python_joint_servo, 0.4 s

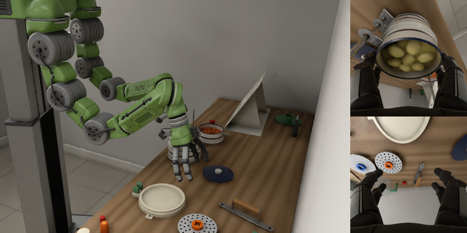R joints 19 14 25 90 124 139 42, 577 -377 167, 33 -16 -93, 43 90 0, 110, tips 19 -63 147, 18 63 147, -18 63 147, -18 -63 147. L joints -34 0 52 60 119 122 99, 543 -19 107, 35 14 -93, -37 93 0, 126, tips 18 73 147, 18 -73 147, -18 -72 147, -18 72 147. Torso joints 736. Base. Camera 546 -1272 724, -3 92 -39, 100 5 3
right.servo_j([0.325, 0.251, 0.440, 1.579, 2.167, 2.427, 0.739])
right.gripper.move(0.110)
right.move_thumb(0.019, -0.063, 0.147)
right.move_index(0.018, 0.063, 0.147)
right.move_middle(-0.018, 0.063, 0.147)
right.move_ring(-0.018, -0.063, 0.147)
left.servo_j([-0.593, -0.005, 0.911, 1.050, 2.078, 2.137, 1.720])
left.gripper.move(0.126)
left.move_thumb(0.018, 0.073, 0.147)
left.move_index(0.018, -0.073, 0.147)
left.move_middle(-0.018, -0.072, 0.147)
left.move_ring(-0.018, 0.072, 0.147)
torso.move(0.736)
base.move(0.000, 0.000, 0.000)

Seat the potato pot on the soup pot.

right.servo_j([0.265, 0.256, 0.405, 1.579, 2.206, 2.373, 0.782])
right.gripper.move(0.086)
right.move_thumb(0.019, -0.053, 0.147)
right.move_index(0.018, 0.046, 0.147)
right.move_middle(-0.018, 0.046, 0.147)
right.move_ring(-0.018, -0.045, 0.147)
left.servo_j([-0.591, -0.005, 0.924, 1.047, 2.068, 2.154, 1.705])
left.move_thumb(0.018, 0.084, 0.141)
left.move_index(0.018, -0.083, 0.141)
left.move_middle(-0.018, -0.082, 0.141)
left.move_ring(-0.018, 0.083, 0.141)
